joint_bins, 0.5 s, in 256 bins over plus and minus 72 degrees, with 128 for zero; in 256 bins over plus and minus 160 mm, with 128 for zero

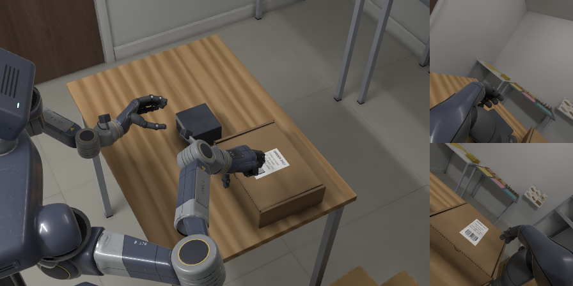R joints 37 103 -94 101 57 -59 70, 569 -84 208, 20 4 -98, 97 16 20, 90, tips 15 -6 125, 24 99 125, 6 99 126, -10 40 66, -21 39 59. L joints 89 56 -132 129 -52 -70 166, 466 235 183, 91 -35 -21, -40 -89 -23, 70, tips 15 -4 125, 21 -89 126, 4 -89 126, -13 -89 122, -28 -91 108. Torso joints 554. Base. Camera 98 -898 1380, 29 60 -75, 90 -43 0

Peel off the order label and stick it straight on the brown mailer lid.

132 129 130 132 128 129 127 239 128 128 128 128 128 128 128 128 128 128 128 128 128 128 128 128 128 128 128 128 128 128 185 128 128 128 128 128 128 128 128 128 128 128 128 128 128 128 128 128 128 128
